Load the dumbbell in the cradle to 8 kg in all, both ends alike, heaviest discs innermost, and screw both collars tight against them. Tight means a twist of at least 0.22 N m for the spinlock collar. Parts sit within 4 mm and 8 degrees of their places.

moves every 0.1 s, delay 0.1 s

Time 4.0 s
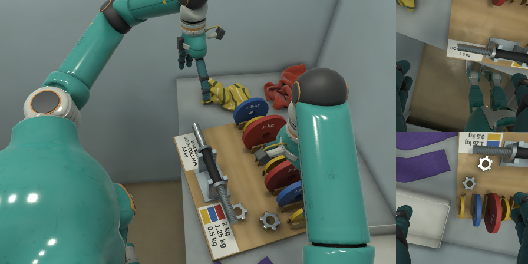C549 R543632333500600500460500592126t500425646i512574647m488574647e536608266 L497632414501600500540500408126t500575645i512426647m488426647e442608452

hold
B499502495
B497509484
B494517469
B492524456
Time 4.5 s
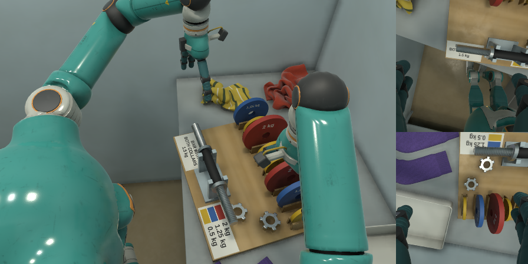C549 R542632331500600501464499593126t500425646i512574647m488574647e534608265 L499632413501600500537500407126t500575645i512426647m488426647e444608452

B490529448
B490530445
B490529446
B492526453
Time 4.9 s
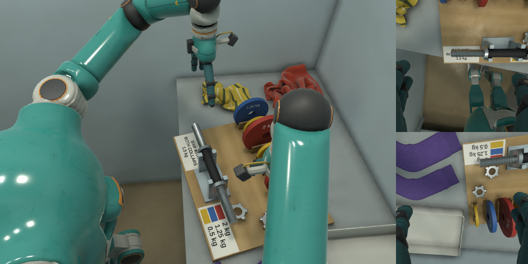C549 R533632321500600501479500598126t500425646i512574647m488574647e516608258 L504632410501600500521500402126t500575645i512426647m488426647e456608456

B494520464
B496512478
B498504492
hold
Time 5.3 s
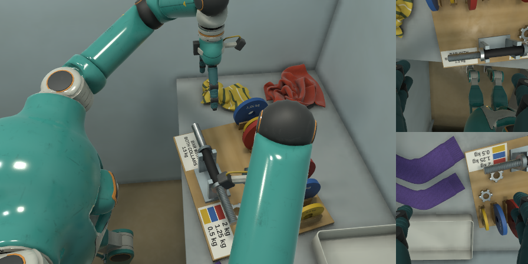C549 R528632317500600500488500599126t500425646i512574647m488574647e503608254 L507632407501600500512500401126t500575645i512426647m488426647e465608458

hold
hold
hold
hold
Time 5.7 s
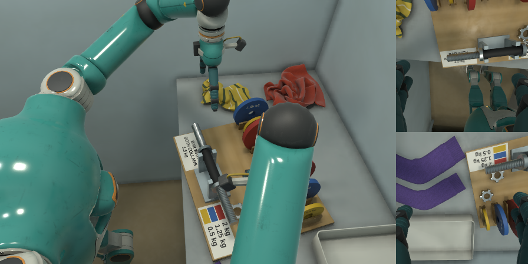C549 R528632316500600500488500599126t500425646i512574647m488574647e503608254 L507632407501600500512500401126t500575645i512426647m488426647e465608458

hold
R501506504500501500500t500501500i500499500m500499500e500498500 L505503500t500498500i500502500m500502500
R501513509501502501500t500510500i500490500m500490500e499496500 L511506501500499499500t500490500i500510500m500510500e501497498
R502521515502503501500t500512500i500488500m500488500e499495501 L518511502501498498500t500488500i500512500m500512500e500495498
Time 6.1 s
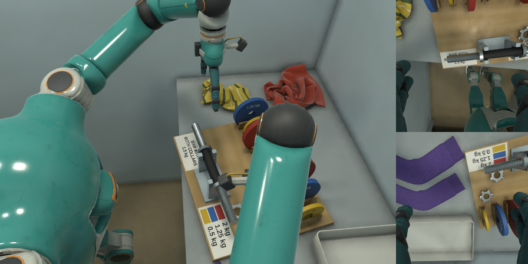C549 R528634317500600501489499599126t500426646i512573647m488573647e502607254 L508633407501600500512500401126t500574646i512427647m488427647e465608458

R503527519502504501500t500511499i500489499m500489499e500495504 L524513502501497498500t500489500i500511500m500511500e501492496
R503532521502505502500t500508499i500490499m500490499e503500507 L528516502500497498500t500492500i500511500m500511500e502492495
R503532523503506502500t500506500i500489500m500489500e506507509 L529515502500497497500t500494500i500511500m500511500e505496494
R502534523503506502500t500506500i500488500m500488500e508514511 L529516503501497497500t500495500i500511500m500511500e508503494
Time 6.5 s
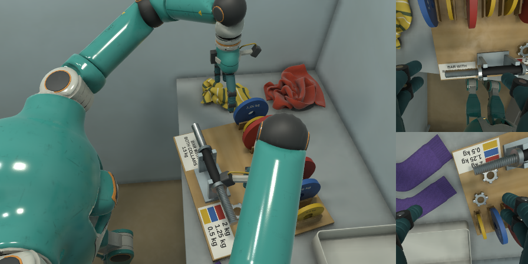C549 R529646326497600503496497600100t500440645i512557646m488557646e503606256 L519638408504600501517500401101t500560646i512443647m488443647e466605456

R502534523503505502500t500506500i500488500m500488500 L529516503501497496500t500494500i500511500m500511500
R502533523503505502500t500507500i500488500m500488500 L529517502501497497500t500493500i500511500m500511500
R502534522502506501500t500508500i500488500m500488500 L529517502501497497500t500492500i500511500m500511500
R501534522502506501500t500509500i500488500m500488500 L529516502501497497500t500492500i500511500m500511500
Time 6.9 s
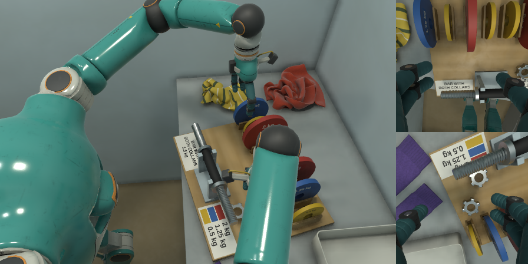C549 R530661337495600507505493600079t500447646i512543647m488543647e506613262 L533646409507600502521501402080t500553646i512456647m488456647e471608453

R500534522503506502500t500509500i500488500m500488500 L529516503500497497500t500491500i500512500m500512500
R499534522503506502500t500509500i500490500m500490500 L529517503500497497500t500491500i500512500m500512500
R498534522502506502500t500509500i500495500m500495500 L529517502501497496500t500491500i500505500m500505500
R496532520502506502500t500511500i500496500m500496500 L528515502501497496500t500490500i500505500m500505500
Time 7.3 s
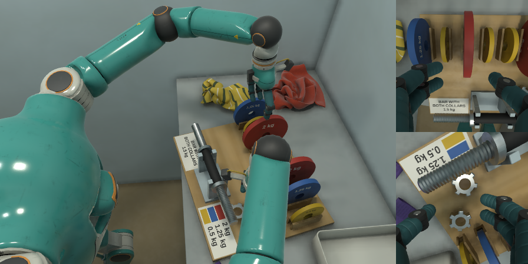C549 R530676347492599511514490598055t500458646i512530647m488530647e509622268 L546653411511599503526500403057t500542646i512469647m488469647e477612448

R495530519502506501500t500512500i500498500m500498500 L526515502500497497500t500489500
R497523514502505501500t500507499i500492499m500492499 L520511502500498498500t500497499i500505499m500505499
R497516509502503501500t500502500i500499500m500499500 L513507501501499498500t500487496i500512497m500512497
R498508505t500502500i500501500m500501500 L506503500t500496499i500502499m500502499
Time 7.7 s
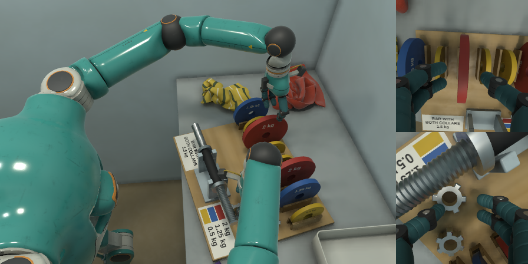C549 R528688354491599514523488597039t500469645i512526646m488526646e510630274 L556659412514599504529500404043t500533646i512473647m488473647e482615442

R499503501 Lt500488498i500505499m500505499
L500500500t500502501i500494501m500494501
Lt500503501
R500500500
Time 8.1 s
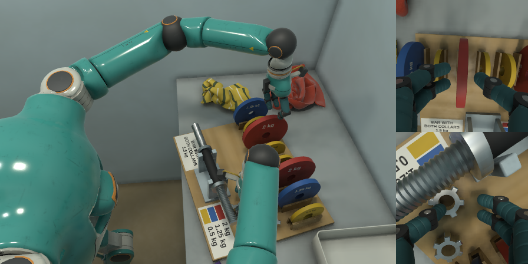C549 R528690355491598515523487596040t500471645i512528646m488528646e510631274 L557659412515599505530500404032t500525644i512476646m488476646e482615441

R501504501
R501509502
R501513503
R500515503
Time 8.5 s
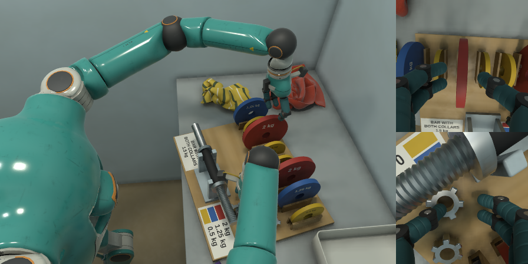C549 R528692355491598515523487596040t500471645i512528646m488528646e510632275 L557659412515599505529500404039t500529645i512473646m488473646e482615441

R499513502
R500508502
R504504505499500497500
R507502509497500495500
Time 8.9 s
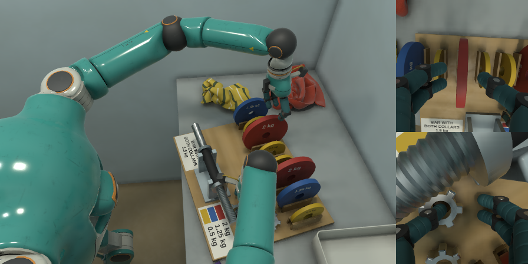C549 R528697356492599515523487596039t500471645i512528646m488528646e510635276 L557659412515599505529500404039t500529645i512473646m488473646e482615441

R510500515496500493500
R513500519496500491500
R514500524498500490500
R513500529500500489500
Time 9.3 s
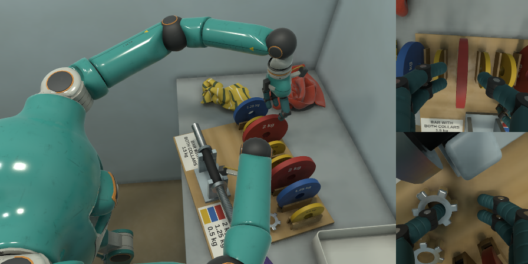C549 R533697363503600509522490597040t500470646i512528646m488528646e510634284 L557659412515599505529500404039t500529645i512473646m488473646e482615441

R508500532500500491500
R504500533500500494500e495496533
R500500534
R496499532
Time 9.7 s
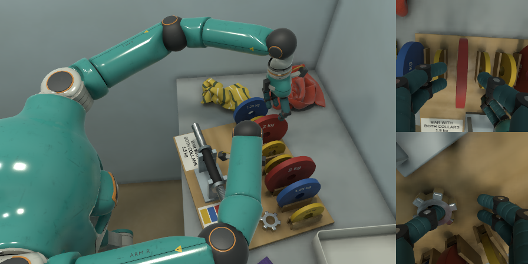C549 R537697377514599509521488597040t500470646i512528646m488528646e509633298 L557659412515599505529500404039t500529645i512473646m488473646e482615441

R493499527
R493500520t500501500
R494500514
R496500510t500502500
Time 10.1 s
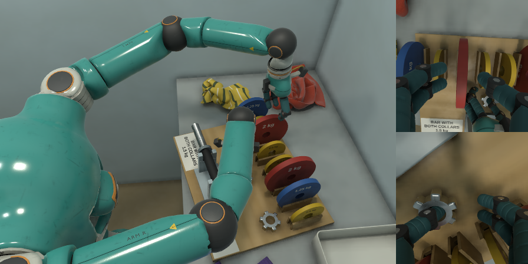C549 R534697388514599509520488597040t500470646i512528646m488528646e505633310 L557659412515599505529500404039t500529645i512473646m488473646e482615441

R498500505
hold
hold
Rt500501499
R500499500
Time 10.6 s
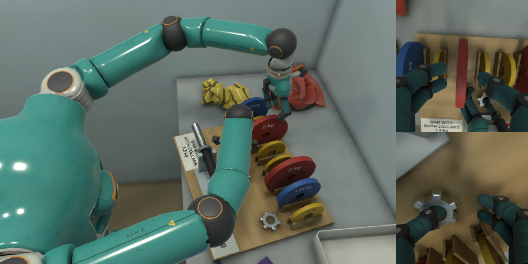C549 R533697390514599510520488597039t500471646i512528646m488528646e504633313 L557659412515599505529500404039t500529645i512473646m488473646e482615441

R500491499
R501481498500500499500 L500500500499499500500
R501470497500498497500t500499500
R500461497500494494500e503475491 L501500500
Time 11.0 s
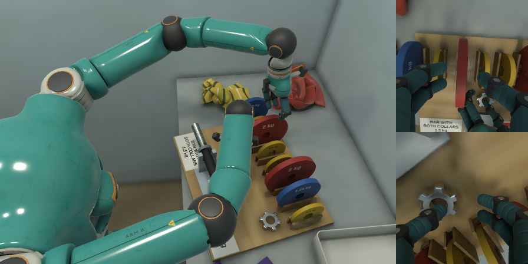C549 R533691389515598510520487597039t500472645i512528646m488528646e504631312 L557659412515599504530500405039t500529645i512473646m488473646e482615441

R501456500500490490500e501469492
R502456505499487486500 L500499499
R505462514498485483500
R508468522497483482500
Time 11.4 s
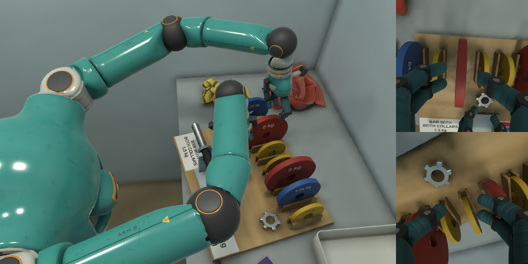C549 R534672391531594513501486599040t500471645i512528646m488528646e505619309 L557659411515599504530500405039t500529645i512473646m488473646e482615441

R512476528495483482500
R515482531494485483500
R514489527495489487500
R510495520497492491500 L500499500
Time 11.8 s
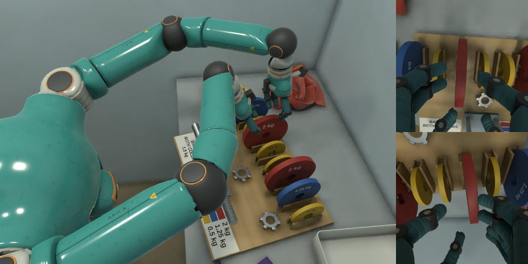C549 R540662403550585516475496597040t500471645i512528646m488528646e500613318 L557659412515599504530500405039t500529645i512473646m488473646e482615441

R505498510499496495500
R502499503500499498500
hold
R500501500
hold
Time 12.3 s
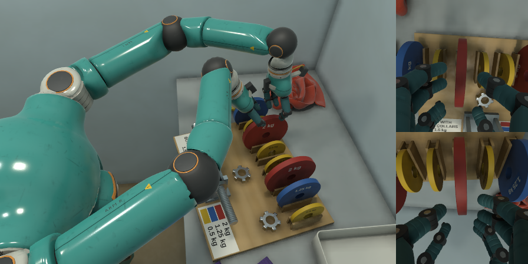C549 R542661407555582517470500595040t500471645i512528646m488528646e497613323 L557659411515599504530500405039t500529645i512473646m488473646e482615441

hold
R501509499t500504500i500495500m500495500 L500509500t500496500i500504500m500504500
R501519499 L500519500500500501500
R501523499e502508500 L500523501t500496500
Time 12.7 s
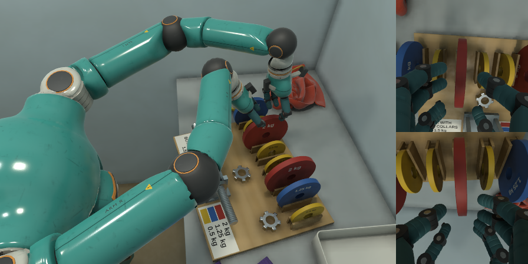C549 R542663407555582517470500595038t500472645i512527646m488527646e497614323 L557660411515599504530500405038t500528645i512473646m488473646e482616441

R500521500t500504500i500495500m500495500 L500522500t500496500i500504500m500504500
R499516500i500495500m500495500 L500517500t500496500i500504500m500504500
R499511500t500504500i500495500m500495500 L500511500t500496501
R500505500t500504501i500495500m500495500 Lt500496500i500504500m500504500
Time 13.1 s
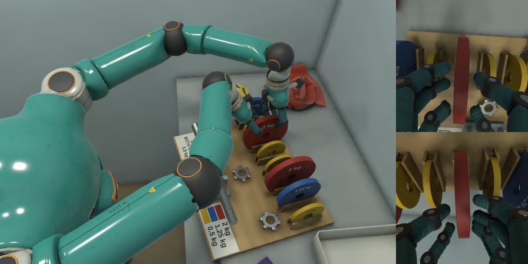C549 R542672407555582517470500595027t500477645i512521646m488521646e498618323 L557669412514599504530500405028t500523645i512478646m488478646e483620442

Ri500495500m500495500 Lt500496500i500504500m500504500
Rt500504500i500495500m500495500 Lt500495500
Rt500505500i500495500m500495500 Lt500495500i500504500m500504500
Rt500505500i500500499m500499500 Lt500496500i500504500m500504500
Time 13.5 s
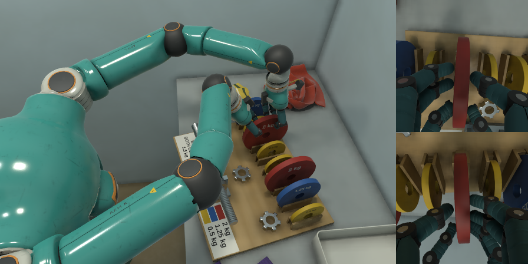C549 R542673407555582517470500595018t500481646i512516647m488516647e498619323 L557671412514599504530500405019t500518645i512482646m488482646e483621442

Rt500505500i500501500m500501500 Lt500495500
Rt500501499i500498499m500498499 Lt500501500i500504500m500501500
Rt500512495i500487496m500488496 Lt500494498i500504499m500504499
Rt500523488i500478491m500478491 L500501500t500481491i500513495m500514495
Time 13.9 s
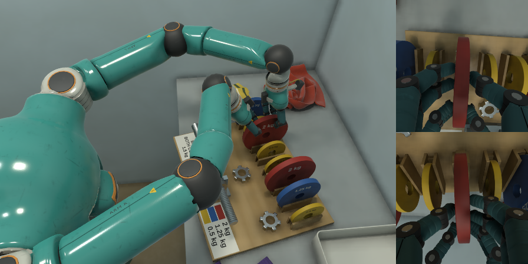C549 R542673407555582517470500595014t500485645i512516647m488516647e498619323 L557670412514599504530500405014t500516646i512485647m488484646e483621442

Rt500530482i500473487m500473487 Lt500470483i500521490m500522490
Lt500469481i500524488m500524488
Lt500469481i500524488m500525488
R500498499 L500499500
R499492499m500474487 L499492500t500470482
R497484498 L497484499
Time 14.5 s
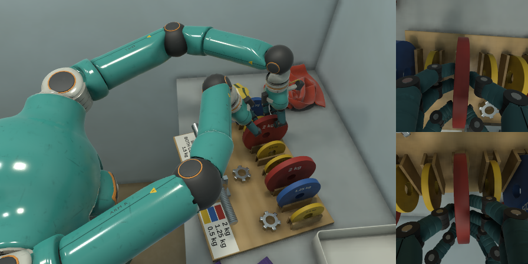C549 R542673407555582517470500595010t500487644i512513646m488513646e498619323 L557671412514599505530500405010t500513645i512486646m488486646e483621442

R494472497 L494471498
R490464497 L490463498
R483460501500501500500 L483460502500500500500
R476463507499501502500 L477464507500500502500
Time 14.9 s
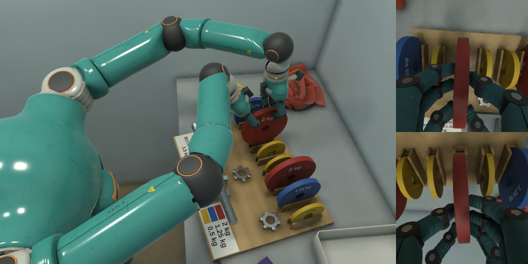C549 R539663406554582517470500595010t500487645i512513646m488513646e498614322 L554660411514599504530500405010t500513645i512486646m488486646e481616443

R467469515499500503500 L468470515499500503500
R459476520499501504500e480485522 L460478521499501504500e475488527
R454483524498501505500e475489527 L455486525498501506500e470492530
R452492524498500505500e475495528 L453495525498500506500e467496530
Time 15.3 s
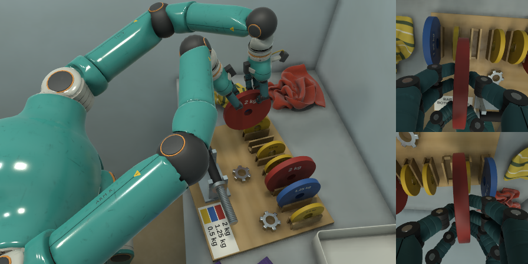C549 R524651413550585516471500596010t500487645i512513646m488513646e492606328 L539649418509600503530500404010t500513645i512486646m488486646e473611451

R452503521498500506500e478500525 L452506523498500506500e465501529
R454511517498500506500e481504521 L454515518498500507500e466504526
R456519511498500506500e488508515 L456523512498500507500e469504521
R460523504499500505500e495508509 L459526506498500506500
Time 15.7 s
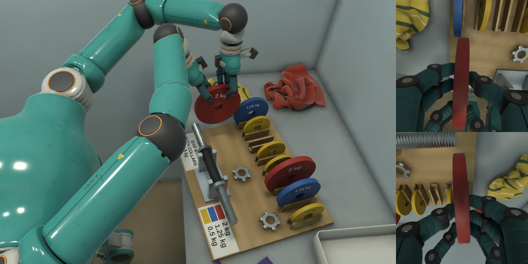C549 R503655422542590513470500595010t500487645i512513646m488513646e482607339 L519655427500600500530500405010t500513645i512486646m488486646e458611464

R465525498499500505500e500510503 L464528499499499505500
R472521495499500504500e503509499 L472524496499499504500
R481515493499500503500e504507498 L480517495499500503500
R487510494e503505499 L486512495499500503500
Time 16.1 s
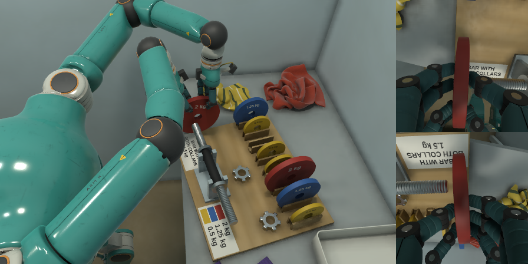C549 R489666422536593511470500595010t500487645i512513646m488513646e481611341 L505667427493600498530500405010t500513645i512486646m488486646e448613470

R493503496e501501500 L493505497
Re500500501
hold
hold
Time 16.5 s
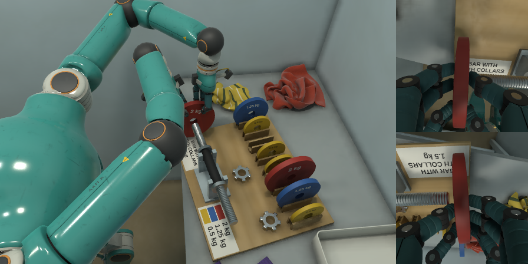C549 R487669421535593511470500595010t500487645i512513646m488513646e482613341 L502670426492600497531500405010t500513645i512486646m488486646e447613471

R501497493501502501500 L501498493501502500500
R503498487502503501500 L503499487502503501500
R504498485 L504498485502502501500
R504497486501501500500e510494488 L503497487
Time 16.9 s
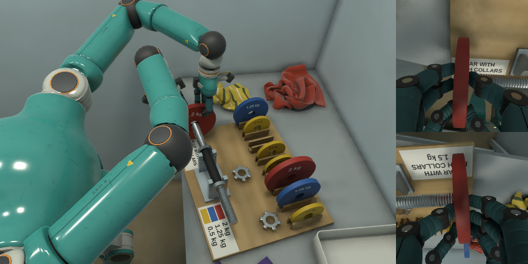C549 R488669418534593512472498596010t500487645i512513646m488513646e485613338 L503670422491600499528502404010t500513645i512486646m488486646e450614469

R503496486 L503497488
R503496486 L503497487
R504497483 L504497483
R505497478 L505497479
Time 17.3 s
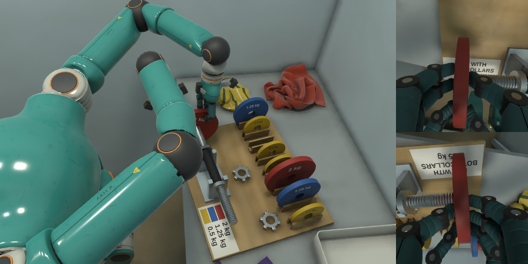C549 R490669412534593512472498596010t500487644i512513646m488513646e489612333 L505670416491600500528503404010t500513645i512486646m488486646e455615467

R507496473 L507497474
R508496470 L508497471
R508497470 L508497472
R507497474e511495478 L507497475
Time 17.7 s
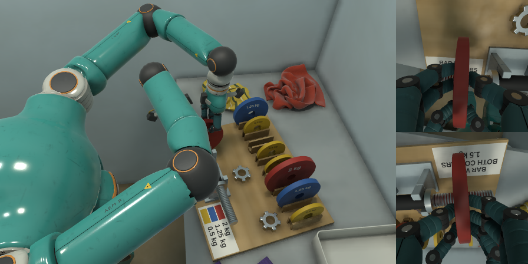C549 R494669400534593513472497596010t500487644i512513646m488514646e496611323 L509670405490600500528502404010t500513645i512486646m488487646e464616461

R505497480e508495482 L505497481
R503497486e505497488 L503497487e509497491
R502497491e503499493 L501497492
R502497493e502499495 L501496494
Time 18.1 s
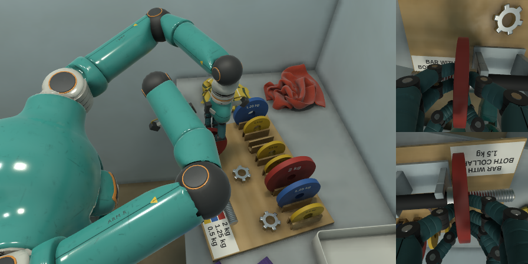C549 R496669393534593512472498596010t500487644i512513646m488514646e501610315 L511670397490600500528503404010t500513645i512486646m488487646e470617456

Re501500498
Rm500473486
hold
L500497500
R500499499t500522488i500480491m500479490 L500500500t500477488i500519491m500519491
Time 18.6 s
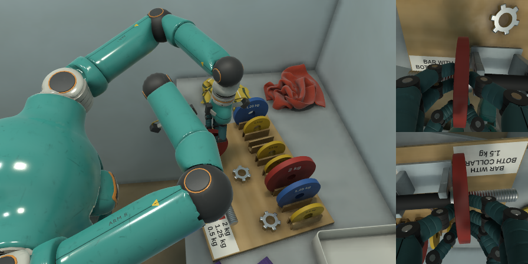C549 R496669392534593512472497596010t500487644i512513646m488514646e501611314 L511670396490600500528502404010t500513645i512486646m488487646e471617455

R500500499t500508497i500493498m500492498 L499501500t500492497i500507498m500507498
R500501499t500499500i500501500m500501500 Lt500501500i500499500m500499500
Rt500498500i500502500m500502500 Lt500502500i500498500m500498500
R500499499t500497500i500503500m500503500 L499499500t500503500i500497500m500497500
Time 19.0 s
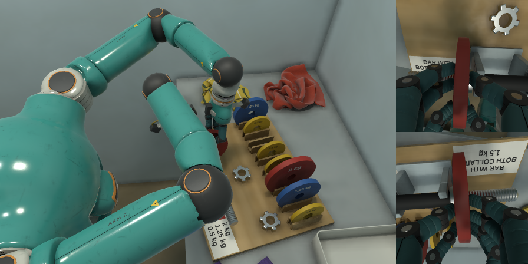C549 R496669392534593513472497596012t500486645i512514647m488515647e501611314 L511670396491600500528502404012t500515645i512485646m488486647e471617455

R500490499t500496500i500503500m500503500 L500490500t500503500i500496500m500496500
R500480500t500488500i500512499m500512499 L501479499t500513500i500488500m500488500
R504474498i500512500m500512499e497483496 L504473498500500499500i500490500
R510473495500500499500t500491501i500509500m500508500 L511473495501500498500t500509500i500492500
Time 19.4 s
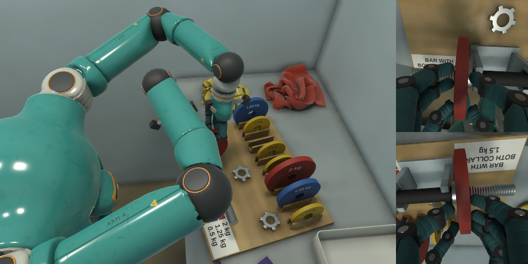C549 R497665391535593512472498596023t500480645i512520647m488520647e501609313 L511666396491600500528502404023t500520645i512480646m488480647e471615455

R525480490500500497500i500503500m500503500 L525479489501500497500
R538490484501500496500 L538487483501500496500
R545498481501500495500t500499500 L546495481501500495500e523496469
R546502480501499494500 L546499480501500494500
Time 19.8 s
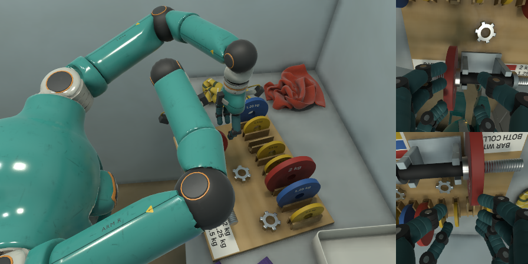C549 R507656387538592513472498596039t500471646i512528647m488528647e502604306 L522657392495600500528502404040t500529645i512472647m488472647e477612447

R546504481501499494500 L546501480501499493500
R545505480501500495500 L546503480501499493500
R546505480501500494500 L547503480502500493500
R546507481501499494500e504505478 L546504480502500493500
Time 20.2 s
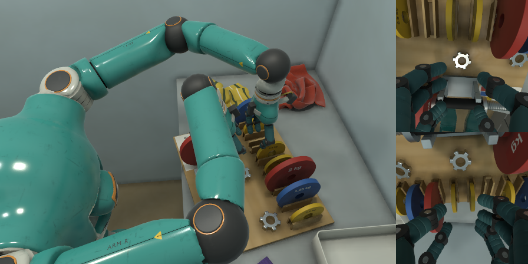C549 R528657379545588515471499596040t500471646i512528647m488528647e506607295 L542657383503600502529501404040t500529645i512472647m488472647e487612432

R545507481501499494500 L546504480501500493500
R542506482501500495500 L544503482501500494500
R534507485501500496500 L535504485501500495500
R524503490501500497500 L525502489501500495500
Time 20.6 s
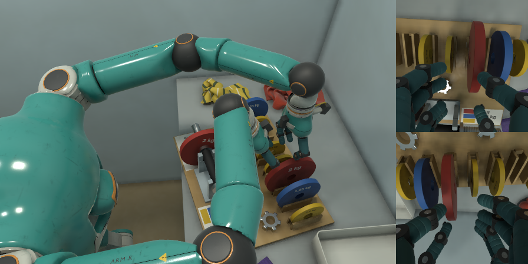C549 R548660371552584516471500596040t500471646i512528647m488528647e508611287 L563658375511599504529501404040t500529645i512472647m488472647e494613411

R512501495500500498500 L513501495
hold
hold
hold
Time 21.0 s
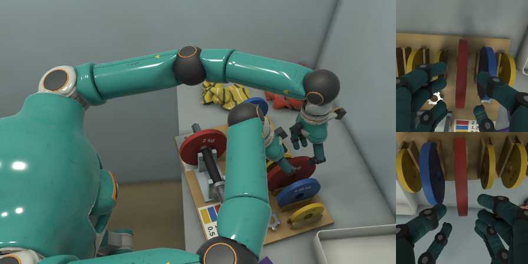C549 R555661368554582517470500596040t500471646i512528647m488528647e508612284 L569659372515599505530500404040t500529645i512472647m488472647e495614403

R499508500t500505500i500496500m500496500 L500509499t500496500i500504500m500504500
R499517499501499499500i500495500m500495500 L500517499499499500500t500495500i500505500m500505500
R499521499t500505500m500495500 L500521500t500495500i500505500
R500521499t500505500i500495500m500495500 L499521500t500495500i500505500m500505500
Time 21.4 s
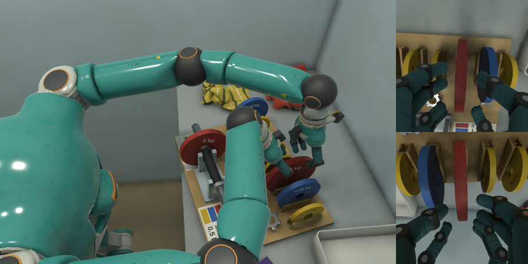C549 R554665368555582517470500595034t500474646i512525647m488526647e509614284 L569663372515599505530500405034t500526645i512475647m488475646e495616404

R499516500t500505500i500495500m500495500 L499516500t500495500i500505500m500505500
R499511500t500505500i500495500m500495500 L500510500t500495500i500505500m500505500
R500505501t500505500i500495500m500495500 L500504500t500495500i500505500m500505500
Rt500505500i500495500m500495500 L500502500t500495500i500505500m500505500
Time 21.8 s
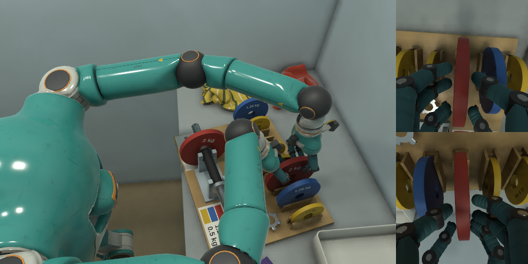C549 R554672367555582518470500595023t500480646i512520646m488520647e509618283 L569670372515599504530500405023t500520645i512480647m488480646e496619406

Rt500505500i500495500m500495500 Lt500495500i500505500m500505500
Rt500505500i500495500m500495500 Lt500495500i500505500m500505500
Rt500501500i500498500m500495500 Lt500499500i500501500m500501500
Rt500507497i500495498m500495498 Lt500488495i500509496m500509496
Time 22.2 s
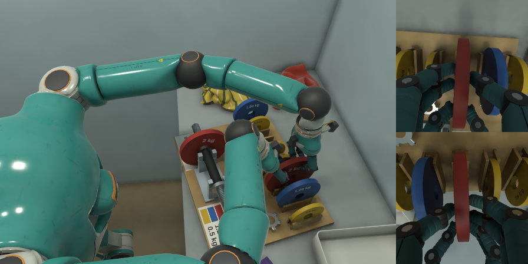C549 R554673368555582518470500595013t500484646i512515647m488515647e510619283 L569670372515599504530500405014t500515646i512485647m488485647e496619406

Rt500519491i500486494m500486494 Lt500477487i500518491m500518491
Rt500530483i500477489m500478489 Lt500469480i500525487m500525487
Rt500532481i500475488m500476488 Lt500470481i500524488m500524488
Ri500475488m500475487 Lt500471482
R499499500
hold
L500498499
L500497499
